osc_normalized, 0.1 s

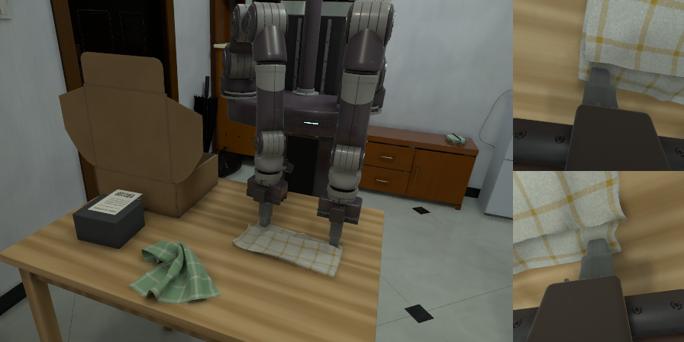R 350 13 13, -1 -1 -100, -15 -99 1, 0. L 369 201 13, 1 0 -100, -1 -100 0, 0. Base. Camera 1106 253 510, -86 -31 -41, -35 93 4

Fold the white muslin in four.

[-0.001, 0.000, 0.037, 0.000, 0.000, 0.000, 1.00, -0.002, -0.004, 0.037, 0.000, 0.000, 0.000, 1.00, 0.000, 0.000, 0.000]
